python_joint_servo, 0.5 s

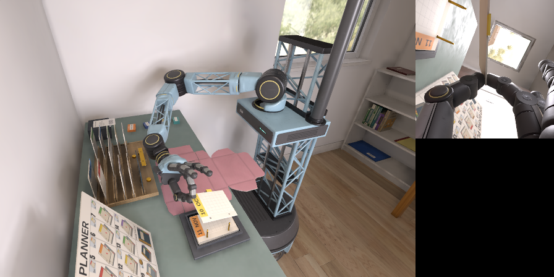R joints 42 95 75 110 -2 34 -123, 584 373 158, -24 97 -10, -35 1 94, 0, tips 0 -11 175, 30 95 176, 0 9 178, -30 95 175. Torso joints 506. Base. Camera 728 865 717, -31 -78 -55, -94 35 3
arm.servo_j([0.737, 1.660, 1.310, 1.927, -0.041, 0.592, -2.146])
arm.gripper.move(0.000)
arm.move_thumb(0.000, -0.011, 0.175)
arm.move_index(0.030, 0.095, 0.176)
arm.move_middle(0.000, 0.009, 0.178)
arm.move_ring(-0.030, 0.095, 0.175)
torso.move(0.506)
base.move(0.000, 0.000, 0.000)

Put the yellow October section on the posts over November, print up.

arm.servo_j([0.761, 1.668, 1.213, 1.969, 0.085, 0.483, -2.002])
arm.move_thumb(0.000, 0.008, 0.165)
arm.move_index(0.030, 0.096, 0.176)
arm.move_middle(0.000, -0.021, 0.161)
